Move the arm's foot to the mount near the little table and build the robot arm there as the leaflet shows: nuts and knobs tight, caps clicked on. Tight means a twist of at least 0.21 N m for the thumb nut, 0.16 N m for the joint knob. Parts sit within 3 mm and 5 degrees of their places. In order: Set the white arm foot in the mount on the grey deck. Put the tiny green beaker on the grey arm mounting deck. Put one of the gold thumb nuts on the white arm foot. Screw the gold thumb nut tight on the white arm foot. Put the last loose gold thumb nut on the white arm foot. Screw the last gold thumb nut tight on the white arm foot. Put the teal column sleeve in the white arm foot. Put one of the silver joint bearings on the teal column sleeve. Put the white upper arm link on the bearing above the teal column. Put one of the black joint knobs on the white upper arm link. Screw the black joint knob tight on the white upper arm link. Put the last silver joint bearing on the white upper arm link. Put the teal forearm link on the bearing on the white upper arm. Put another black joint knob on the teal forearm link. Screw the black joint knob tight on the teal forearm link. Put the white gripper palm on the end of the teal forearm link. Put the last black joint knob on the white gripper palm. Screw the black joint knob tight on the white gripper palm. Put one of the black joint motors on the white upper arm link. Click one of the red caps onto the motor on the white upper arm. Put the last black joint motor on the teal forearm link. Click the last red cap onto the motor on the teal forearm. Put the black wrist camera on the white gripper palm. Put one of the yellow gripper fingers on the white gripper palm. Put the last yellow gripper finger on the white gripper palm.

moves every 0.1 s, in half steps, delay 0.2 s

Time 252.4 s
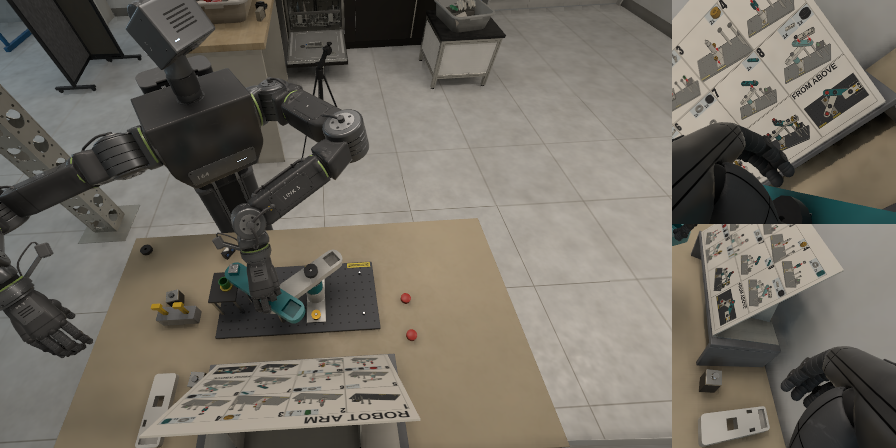C555 R365654295500600500574500433068t513499604i517579605m503580605r489580602l477578591e297637358 L454674319500600500478500598043t516490604i520434605m505434605r492466556l482467550e505616393

L492500562t495491500e520492522
L461498543t499497500e498494499
L443498522t501500500e475498475
L434498513
L447498492
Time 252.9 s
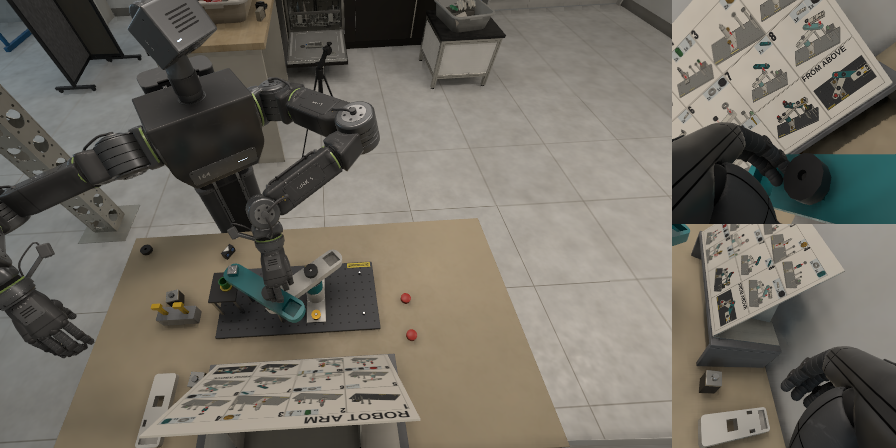C555 R366654295500600500574500433068t513499604i517579605m503580605r489580602l477578591e297637358 L459674326500600500478500597042t511487604i520432606m505433605r492466556l482467550e510615398

L473498456i500507499
L509498446i500503500m500508499
L540498463i500501500
L560500485i500499500m500501500
L569500494i500499500e531500528
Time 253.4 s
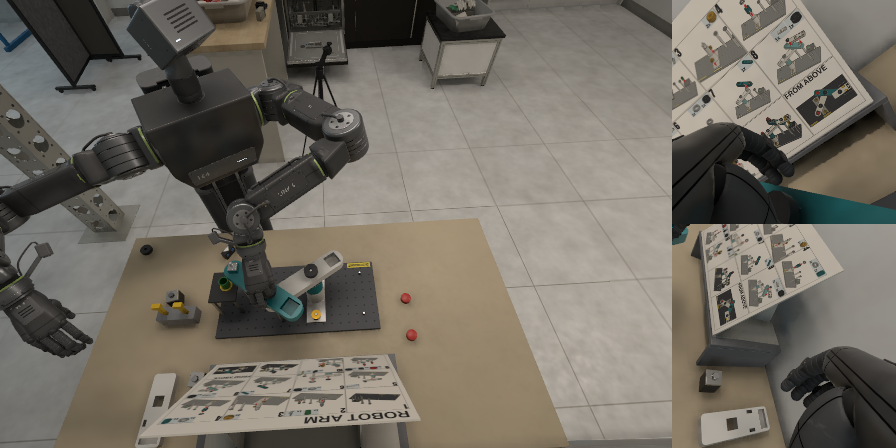C555 R365654295500600500574500433068t513499604i517579605m503580605r489580602l477578591e297637358 L450674321500600500478500598041t512488604i520435605m505433605r492466556l482467550e503616392

L555500516e530494529
L527500551t494492500m500499500
L492500562t496491500
L461498543t499497500
L443498522t501500500
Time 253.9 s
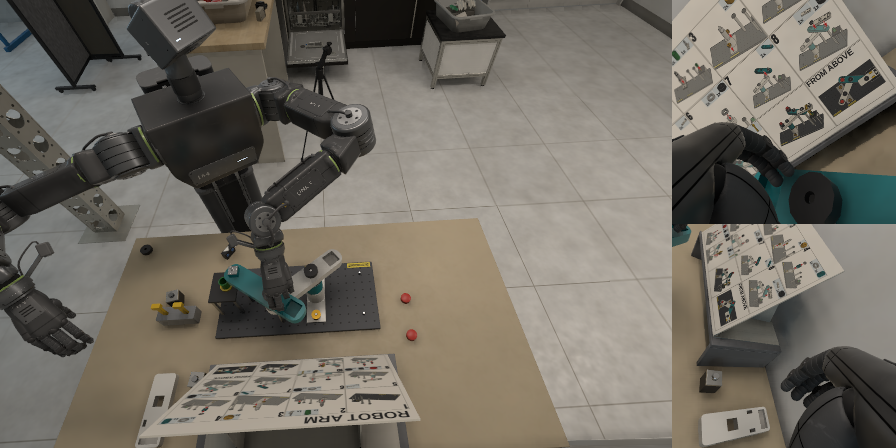C555 R365654295500600500574500433068t513499604i517579605m503580605r489580602l477578591e297637358 L461674321500600500478500597043t513490604i520434605m505434605r492466556l482467550e509616397

L434498513
L447498492i501505500
L473498456i500507500m501506500e463502467
L509498446i500503500m501509500
L540498463i500501500m500504500
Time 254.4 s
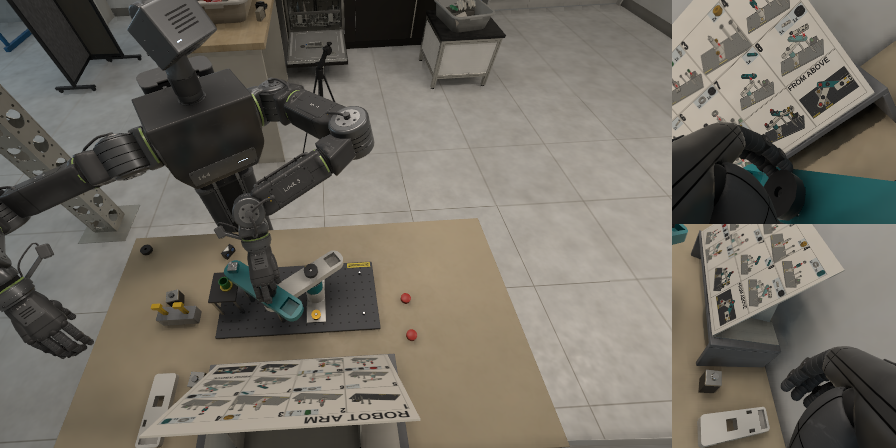C555 R365655295500600500574500433068t513499604i517579605m503580605r489580602l477578591e297637358 L451674325500600500478500597046t512487605i520432605m505427606r492466556l482467550e506615394

L560500485i500499500m499500500
L569500494m500499500
L551500502498494499500
L519502510498484499500t494493500
L486504522500474500500t495490500e481486485
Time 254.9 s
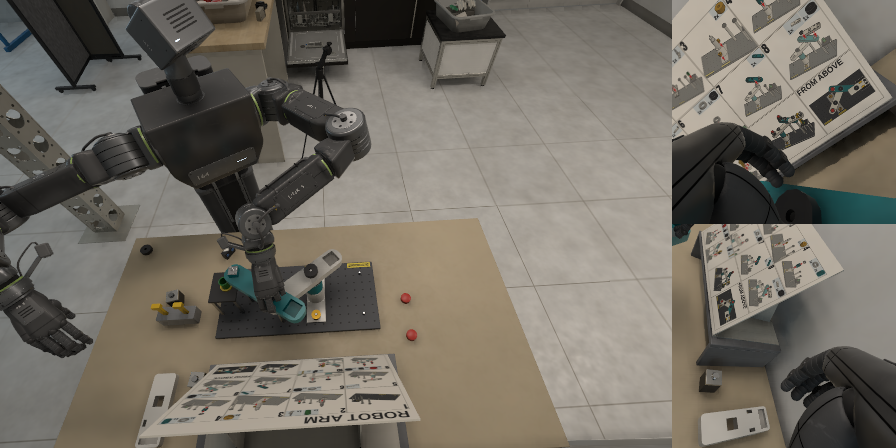C555 R365654295500600500574500433068t513499604i517579605m503580605r489580602l477578591e297637358 L457674319500600500478500598048t517494605i520434605m505434605r492466556l482467550e506616394

L466504530500468500500t497491499e468470479
L464500529500472500500t499493499e467470478
L477498522498482499500t501496500e478478486
L492498511t502501500
Lt502503501
